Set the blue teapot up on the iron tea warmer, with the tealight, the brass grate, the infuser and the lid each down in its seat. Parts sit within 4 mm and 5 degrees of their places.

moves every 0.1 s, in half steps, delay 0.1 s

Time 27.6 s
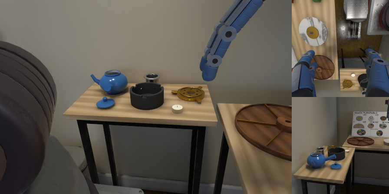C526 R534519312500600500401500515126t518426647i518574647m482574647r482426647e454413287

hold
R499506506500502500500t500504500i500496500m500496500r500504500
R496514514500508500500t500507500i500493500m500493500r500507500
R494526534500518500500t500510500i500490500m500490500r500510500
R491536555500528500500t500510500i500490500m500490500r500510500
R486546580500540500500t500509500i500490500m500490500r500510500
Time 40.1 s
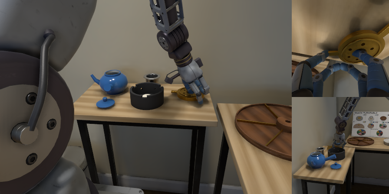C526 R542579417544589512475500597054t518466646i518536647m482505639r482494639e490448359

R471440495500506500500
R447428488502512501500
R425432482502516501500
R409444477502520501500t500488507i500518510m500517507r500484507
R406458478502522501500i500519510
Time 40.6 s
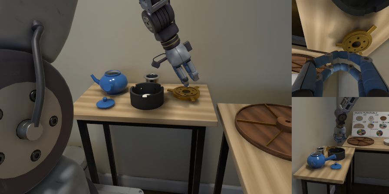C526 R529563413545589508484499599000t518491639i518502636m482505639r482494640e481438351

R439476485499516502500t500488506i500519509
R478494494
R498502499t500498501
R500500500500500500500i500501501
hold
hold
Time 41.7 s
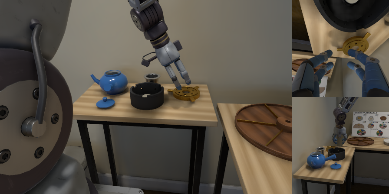C526 R525565413545589506490499599041t518471647i518528647m482528646r482471646e476436351

R564544525498490499500t500489500i500512500m500512500r500489500
R541536517500494500500i500508500
R521526508
R507512504
R502504501
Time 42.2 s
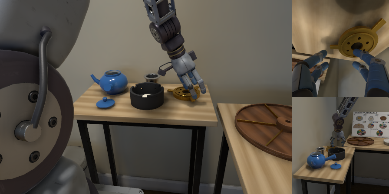C526 R537574418544589507484500599066t518459647i518541647m482541646r482459646e485445358

hold
hold
R500508500500498500500
R500518500
R500524500
R499524502
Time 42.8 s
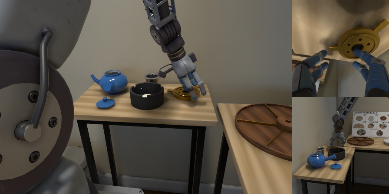C526 R537576418544589508483500599066t518459647i518541647m482541646r482459646e486447360

R499518502
R500512500
hold
hold
hold
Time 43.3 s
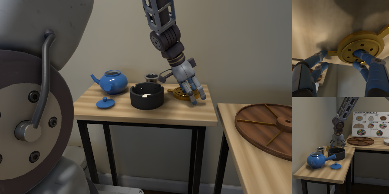C526 R537580418544589508483500599066t518459647i518541647m482541646r482459646e487449361

Rt500504500i500496500m500496500r500504500
Rt500507500i500493500m500493500r500507500
Rt500510500i500489500m500490500r500510500
Rt500511500i500488500m500489500r500511500
Rt500499500i500499500m500488500r500512500
Rt500502499i500498500m500499500r500501500
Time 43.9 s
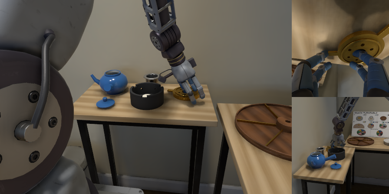C526 R537580418544589508483500599057t518464647i518537647m482531646r482469647e487449361

Rt500512497i500482497m500488497r500512497
Rt500525493i500468490m500476490r500525490
Rt500531490i500458484m500466485r500534484
Rm500475488r500525488
Rt500533489i500456483m500486494r500514494
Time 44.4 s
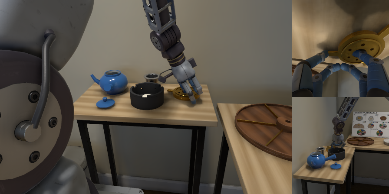C526 R537580418544589508483499599054t518465646i518536646m482506638r482495638e487449361

Rm500488496r500512496
Rr500512495
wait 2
R500492500
R500478500m500487493
R494456499500502500500
R483438497
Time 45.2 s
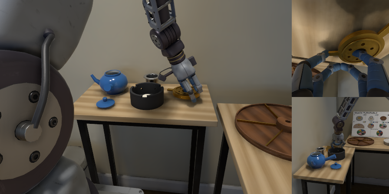C526 R537577418544589507483500599054t518466646i518536647m482506640r482495640e486448361

R462424490502506501500
R441422482502512501500
R422432475502516501500
R410450471502518501500
R402468469503520499500
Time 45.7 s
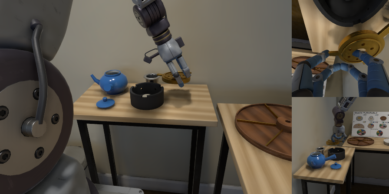C526 R523560414545589504493500600054t518466646i518536647m482506640r482495640e476436351

R400482470503520499500
R406496471502520501500
R417506472502518501500
R436516479502512501500
R452522486502508501500
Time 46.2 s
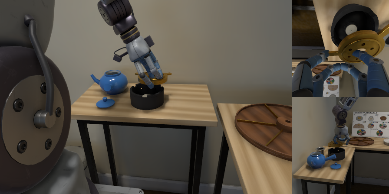C526 R501557406546589497508498600054t518466646i518536647m482506640r482495640e463431347

R475522492502506501500
R488516497
R498508499
hold
R500498500503500502500
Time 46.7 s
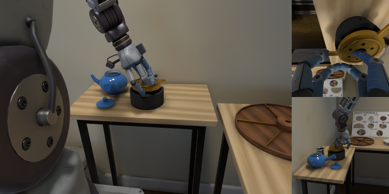C526 R494563404546589496513498599054t518466646i518536647m482506640r482495640e460433349

hold
hold
hold
R500502500503502499500
R498506499504502498500
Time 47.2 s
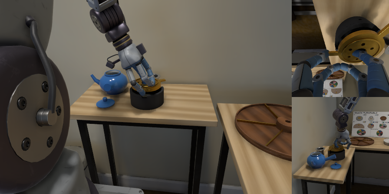C526 R494563404545589496513498599054t518466646i518536647m482506640r482495640e461432349

R498508499
R498508499
R500510500t500531490
R500508500
R500508500
